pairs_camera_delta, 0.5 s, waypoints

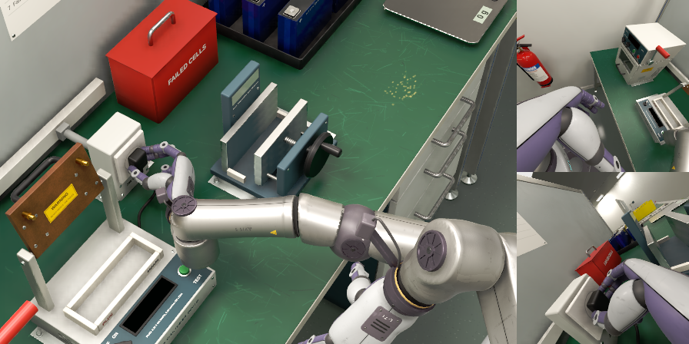R -229 -20 1676, -82 -25 52, 52 -69 49, 29, tips 16 29 136, 25 75 137, 6 74 136, -11 28 71. L 100 184 1125, -19 1 98, 51 -85 11, 106, tips 17 12 136, 28 -115 137, 6 -116 138, -18 -116 134. Camera 2227, -1 -62 -79

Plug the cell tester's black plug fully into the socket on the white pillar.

R: position x=+1 y=+0 z=+0 rotation rx=+0.4 ry=-0.5 rz=-0.5 grip=-15 thumb thumb_x=+7 thumb_y=+44 thumb_z=-20 index index_x=-2 index_y=-24 index_z=-9 middle middle_x=+0 middle_y=-23 middle_z=-10 ring ring_x=+0 ring_y=+0 ring_z=+0 | L: position x=-1 y=+0 z=+1 rotation rx=+0.0 ry=+0.0 rz=+0.0
